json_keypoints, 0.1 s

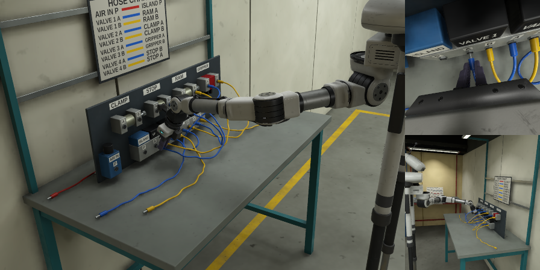R 926 256 64, 49 -1 -87, -1 -100 0, 12. Base. Camera -63 1389 769, 52 -75 -41, -83 -56 -4
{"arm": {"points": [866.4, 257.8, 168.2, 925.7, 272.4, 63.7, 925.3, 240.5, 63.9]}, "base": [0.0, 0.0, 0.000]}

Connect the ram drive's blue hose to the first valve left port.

{"arm": {"points": [879.7, 257.4, 167.8, 939.6, 266.3, 63.7, 939.3, 246.3, 63.8]}}
